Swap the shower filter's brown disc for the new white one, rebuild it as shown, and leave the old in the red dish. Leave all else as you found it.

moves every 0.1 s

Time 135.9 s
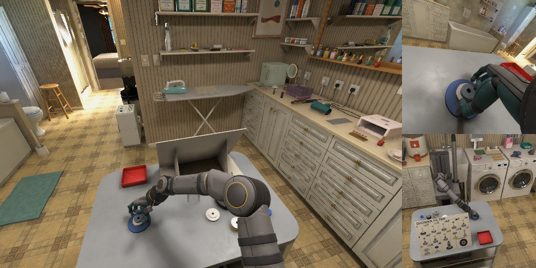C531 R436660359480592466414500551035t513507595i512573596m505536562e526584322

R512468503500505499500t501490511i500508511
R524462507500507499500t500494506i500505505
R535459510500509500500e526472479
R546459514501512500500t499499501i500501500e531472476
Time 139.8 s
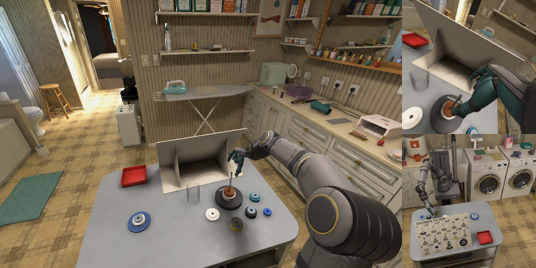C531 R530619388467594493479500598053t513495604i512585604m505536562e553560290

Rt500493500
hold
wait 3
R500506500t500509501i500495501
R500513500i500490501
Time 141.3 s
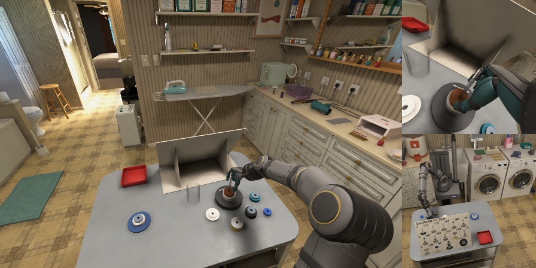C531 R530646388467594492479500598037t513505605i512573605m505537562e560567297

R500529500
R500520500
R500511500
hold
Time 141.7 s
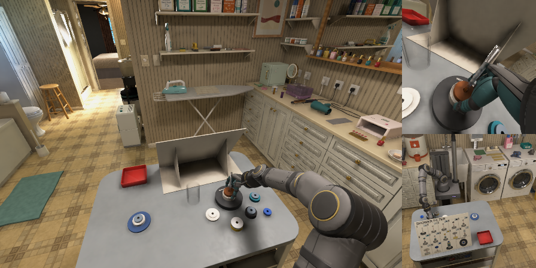C531 R530654388467594492479500598040t513503605i512576606m505537562e562570300

R500501500
Rt500501500i500499500
Rt500507500i500494500
Rt500511500i500490500
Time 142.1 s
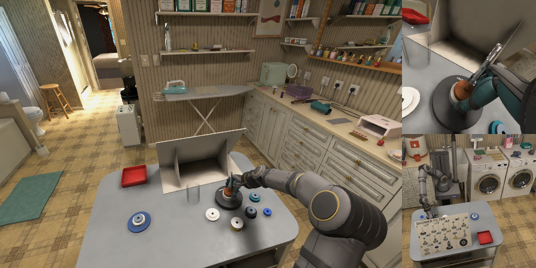C531 R530654388467594493479500598035t513507605i512572606m505537562e562571300

Rt500510500i500490500
Rt500499500i500501500
Rt500503499i501497499m500500499
Ri501496499m500500497
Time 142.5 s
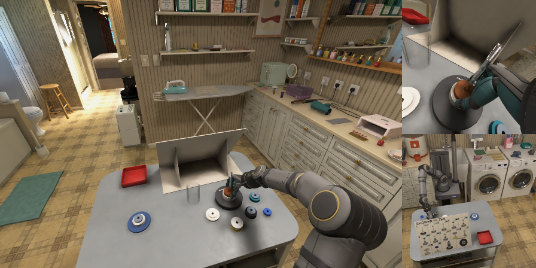C531 R530654388467594493479500598028t513511604i513567605m505537562e562571300

Rt500505499i500495499
Rt500506500i500495500m500500497
Ri500495500m500500497
Ri501494500
Rm500500498
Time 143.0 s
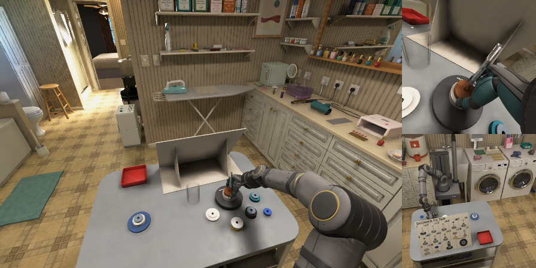C531 R530654388467594493479500598027t512512605i513567605m505537557e562571300

Rm500500498
R500496500
R500490500
R500480500
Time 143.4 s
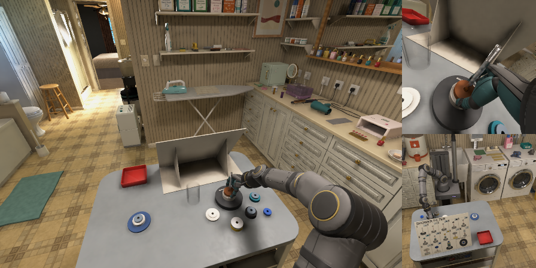C531 R530653388467594493479500598027t512512605i513566605m505537556e562570300

R500470500
R500459500
R500448500e488483483
R500441501e487482482
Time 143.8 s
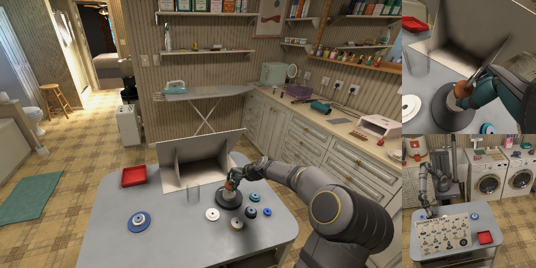C531 R530642388467594493479500598027t512512605i513566605m505537555e559565296

R500439501e486484483
R500445500e486486487
R500453500
R500463500t502506499
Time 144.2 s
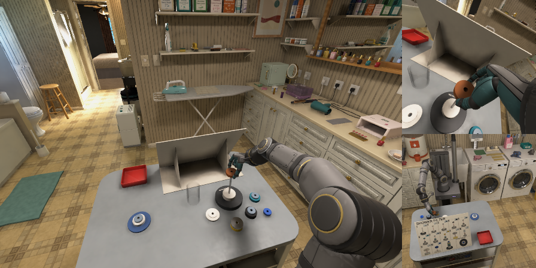C531 R530624388467594493479500598027t512512605i513566605m505537555e554561291

R500474501
R500484501
R500492501
hold
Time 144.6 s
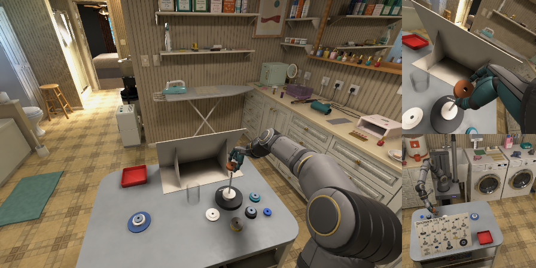C531 R530617388467594493479500598027t514512604i513566605m505537555e553560290

hold
hold
B499501499
R500500500 B497505496
Rt499506500 B494512491
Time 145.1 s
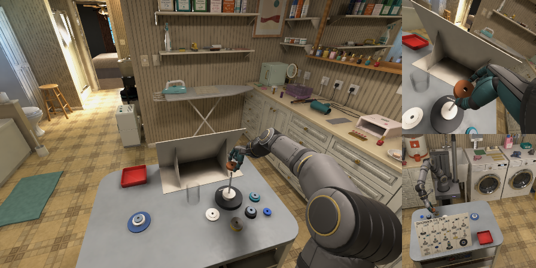C531 R530617388467594492479500598027t514512604i513566605m505537555e552560289

B490519486
B486526481
B482532477
B480538472
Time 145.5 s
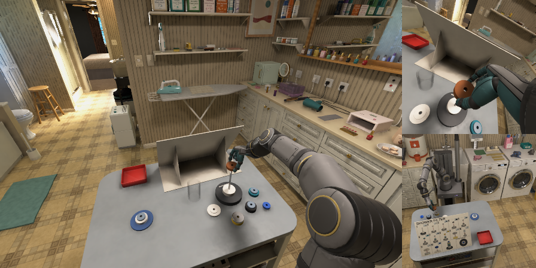C531 R530617388467594492479500598027t513512605i513566605m505537555e552560289

B477543468
B475549464
B472554460
B470558457
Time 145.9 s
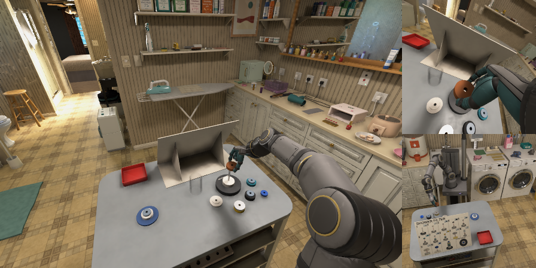C531 R530617388467594493479500598027t513512605i513566605m505537555e552560289

B468562454
B467565452
B466568450
B465570449
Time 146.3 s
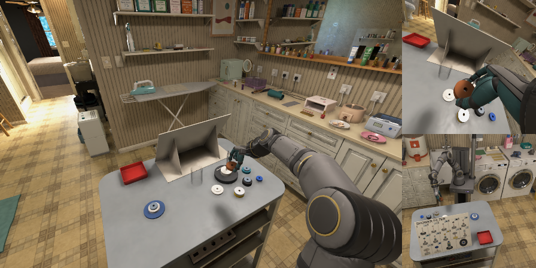C531 R530617388467594493479500598027t513512605i513566605m505537555e552560290

B464571448
Rt502506499i500495499 B464572447
B464571447
B464570448
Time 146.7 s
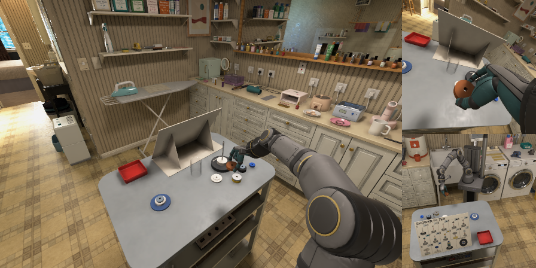C530 R530617388467594493479500598026t514512604i513567605m505537555e552560290

B465568450
B466567451
B468564453
Rt499505500 B469560456
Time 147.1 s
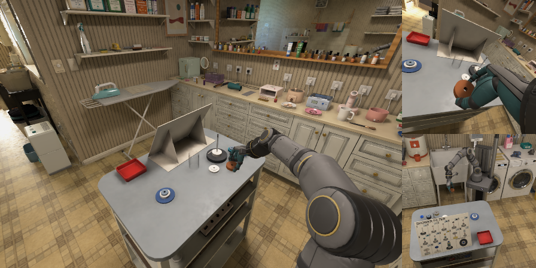C530 R530617388467594493479500598026t514513604i513567605m505537555e553559290

B471556459
B473551462
B476546466
B479541470
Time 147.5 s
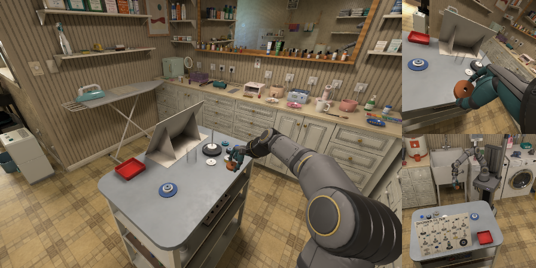C530 R530616388467594493479500598027t513512605i513567605m505537555e553559290

B482535474
B485529479
B488522484
B492515489
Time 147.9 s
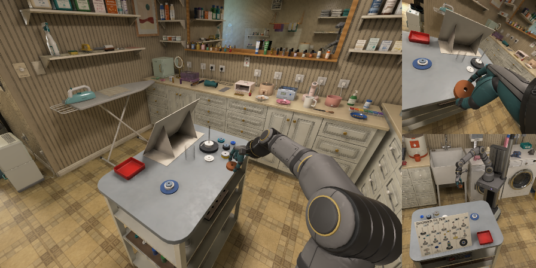C530 R530617388467594493479500598027t513512605i513567605m505537555e553559290

B495508493
B499504497
B501506497
B503512494
